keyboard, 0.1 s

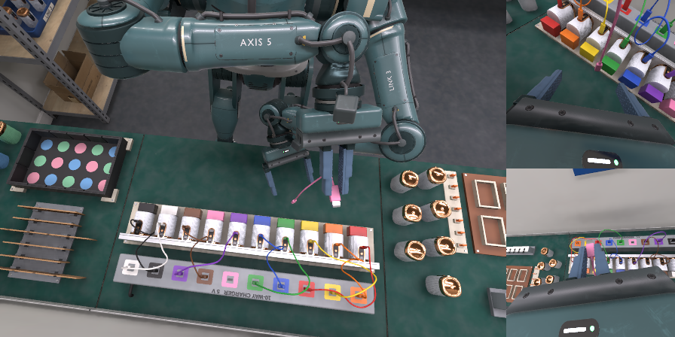R 126 415 122, 7 64 -76, -100 0 -9, 15. L 105 741 222, 27 61 -74, -94 1 -33, 100. Base. Camera 825, -1 94 34, 100 1 0

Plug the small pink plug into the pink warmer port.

R> x15 L> s5 q1 x40
